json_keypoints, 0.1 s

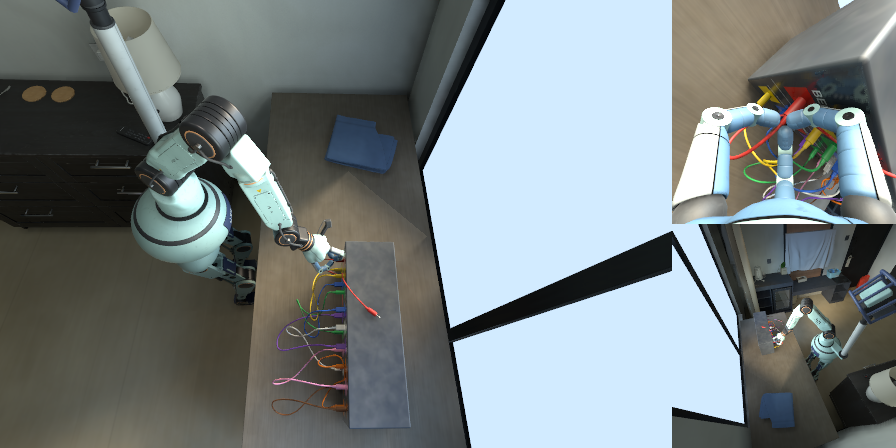R 446 -282 164, 56 -18 -81, 13 -95 30, 9, tips 0 -14 132, 10 6 130, -10 8 131. Base. Camera 323 -648 1208, 13 43 -89, 98 -20 5
{"arm": {"points": [378.3, -260.8, 261.1, 443.7, -268.4, 159.7, 447.5, -296.1, 168.4], "thumb": [0.0, -13.7, 132.1], "index": [10.4, 5.9, 130.3], "middle": [-9.9, 7.5, 131.3]}, "base": [0.0, 0.0, 0.000]}

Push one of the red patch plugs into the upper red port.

{"arm": {"points": [374.9, -259.8, 261.2, 439.2, -259.6, 157.3, 445.1, -303.1, 171.1], "thumb": [0.0, -21.3, 132.8], "index": [16.4, 9.4, 132.4], "middle": [-18.7, 10.6, 131.9]}, "base": [-0.2, 0.1, 0.000]}
